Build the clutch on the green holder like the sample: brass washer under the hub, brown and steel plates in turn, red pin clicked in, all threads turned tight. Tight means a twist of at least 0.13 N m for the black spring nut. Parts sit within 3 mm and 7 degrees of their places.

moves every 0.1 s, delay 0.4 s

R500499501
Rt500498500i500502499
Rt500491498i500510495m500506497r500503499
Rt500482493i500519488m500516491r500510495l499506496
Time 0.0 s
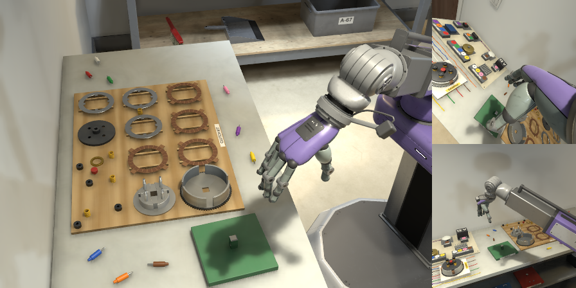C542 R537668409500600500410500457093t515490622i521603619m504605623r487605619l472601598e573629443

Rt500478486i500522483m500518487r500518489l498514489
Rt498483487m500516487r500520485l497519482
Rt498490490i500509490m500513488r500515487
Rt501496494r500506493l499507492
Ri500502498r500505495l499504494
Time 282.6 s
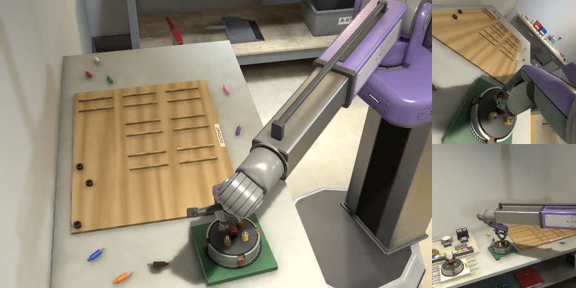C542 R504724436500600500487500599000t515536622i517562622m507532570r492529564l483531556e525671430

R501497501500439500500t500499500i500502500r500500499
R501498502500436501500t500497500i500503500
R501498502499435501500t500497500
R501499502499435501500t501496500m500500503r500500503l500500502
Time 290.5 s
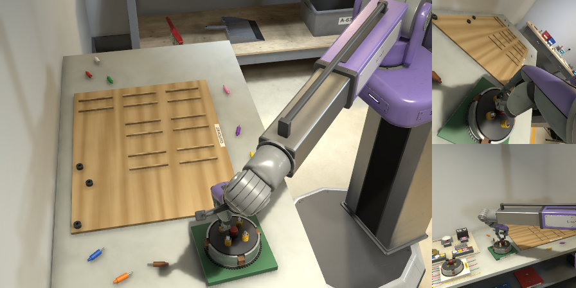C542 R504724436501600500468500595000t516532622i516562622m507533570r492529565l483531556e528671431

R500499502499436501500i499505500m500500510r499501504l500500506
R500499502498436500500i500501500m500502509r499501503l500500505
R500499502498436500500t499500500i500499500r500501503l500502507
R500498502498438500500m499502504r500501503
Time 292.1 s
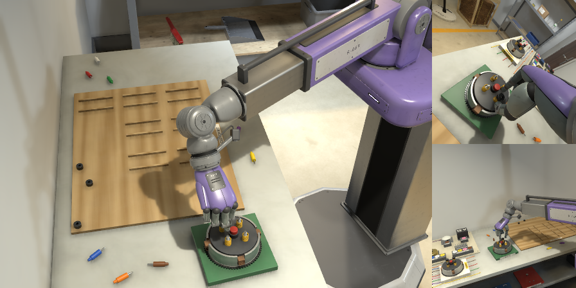C542 R504723436499600501542501409012t515526622i515569623m506537586r492532578l482532570e509670475

R500500501501476498500
R500499502501494499500
hold
hold
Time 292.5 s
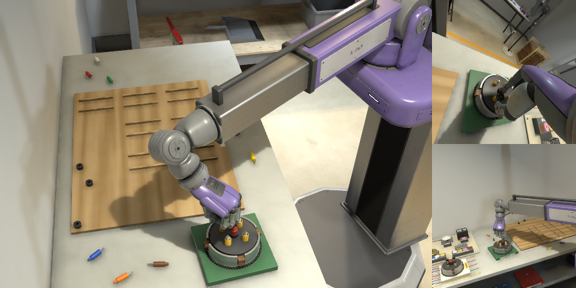C542 R504723436498600499598501483012t515526622i515569623m506537586r492532578l482532570e496671457

Rt500502500i500496499
Rt500504500i501493499
Rt500504500i500495499
R501499502500501500500t500504500i500500501
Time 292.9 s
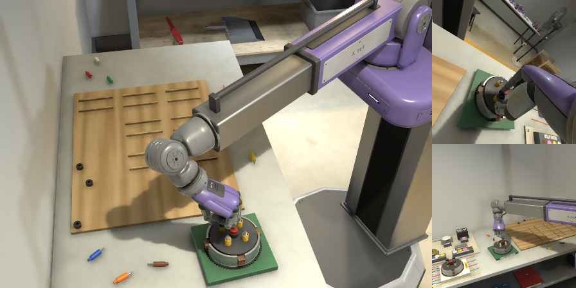C542 R504724436500600500600500493012t515526622i515569623m506537586r492532578l482532570e495671451

Rt500504500
R500499502500501500500t500504500i500501500
R500499501500502500500t500499500i500497499
R500499501500503500500i500498500
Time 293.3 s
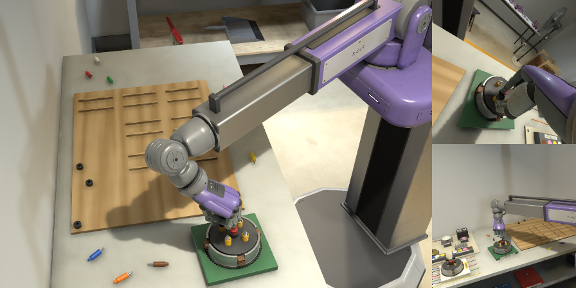C542 R504724436500600500600500493005t515530622i516563622m506537586r492532578l482532570e495671451

R501499501500505500500i500501500
R501498502500507500500
R501498502500514500500i500499500
R500499501500523500500i500496499
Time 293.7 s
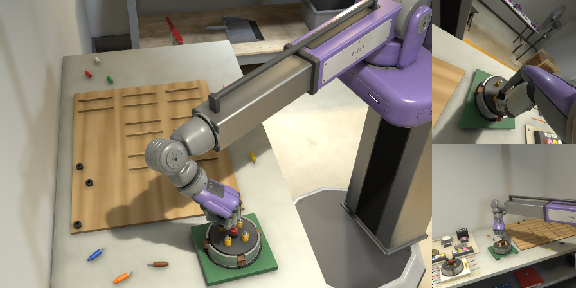C542 R504724436500600500600500491004t515531622i516563622m506537586r492532578l482532570e495671451

R500500501500539500500
R500499502499553500500i500497499
R501499502499561500500t501504499i500501500
R500499502499563501500t501511497i501494499m500498497r500499496l501500498
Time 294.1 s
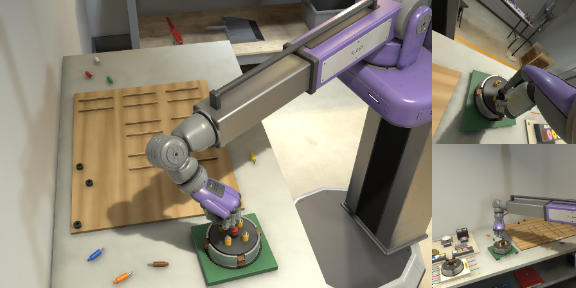C542 R504724436500600501597500477005t515530622i516564622m506537586r492532578l482532570e495671454

R500499501499563501500t502516494i502487497m500498496l502499496
R501499502499564501500t502516494i502486496m500498496r500499496
R501499502499564501500t502517494i502484495m501498496r500499496l502500496
R501499502500564501500i503484495m501498496r500499496l502500496
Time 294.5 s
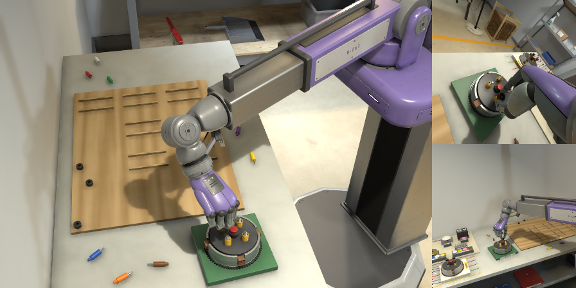C542 R504724436501600501568500426003t515531622i516562622m506537586r492532578l482532570e502672469

R501498501500561501500m500499496r500499496l501499496
R501498501500559502500i503483495m500499496r500499496l501499496
R501499500500559502500t504516495m500499496r500499496l500499496
R501499500500560502500m500499496r500499496
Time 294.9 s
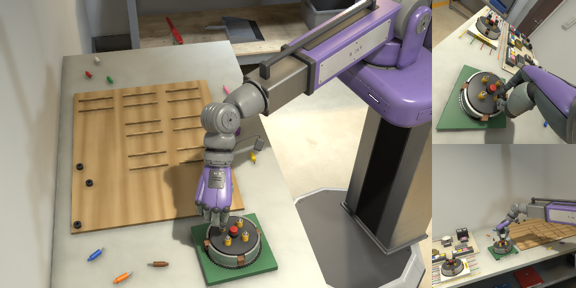C542 R504724436502600501478501402000t514534621i516561622m507534581r492530573l483531565e522671480

R500499500501561501500m500499496r500499496l500500498
R500498501501563501500m500499496r500500496
R500498501501564501500
R500499501501563501500m500500497r499500497l501501499
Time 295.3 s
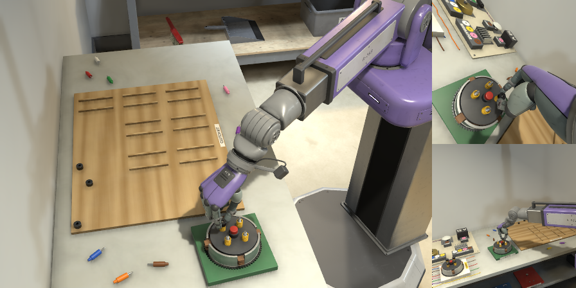C542 R504724436502600500415501448000t514534621i517561622m507532576r492529569l483530560e540671475

R500499501502563501500
R500499501502564500500
R500498500501565500500
R500498500501563499500
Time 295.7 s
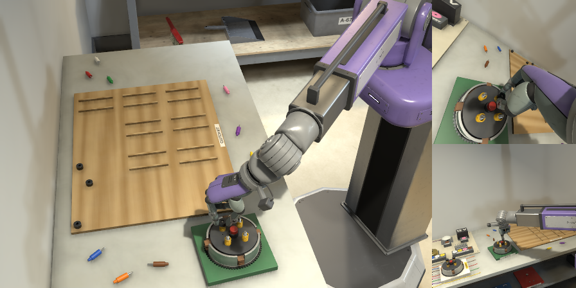C542 R504724436501600498402501519000t514535622i517561622m507531572r492529566l483530558e545671456

R500498501502546499500
R500498501502524499500
R501498501t505516494m500501499
hold
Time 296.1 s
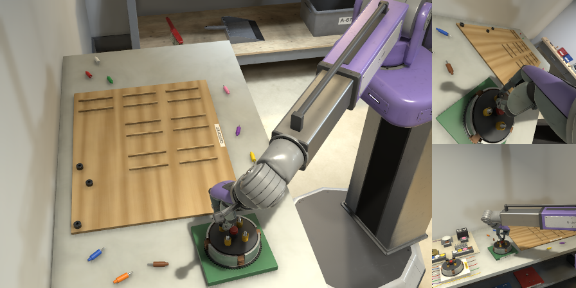C542 R504724436499600498450501586000t515535622i517561622m507532570r492529564l483531557e535672436

hold
hold
Rt502515494
hold
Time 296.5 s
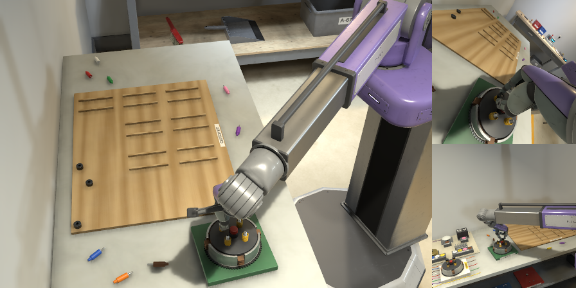C542 R504724436499600500489500599000t515535622i517561622m507532570r492529564l483531557e525672430

hold
R501498500499498500500t501510496i501489497r500500499l500500501
R501498500499495500500t500502499i500497499l500500501
R501497501500487500500t500499500i500501500r499500500l501500500
R500496501500477500500r499500500l501500500
R501496501500461500500t500499500r500500499
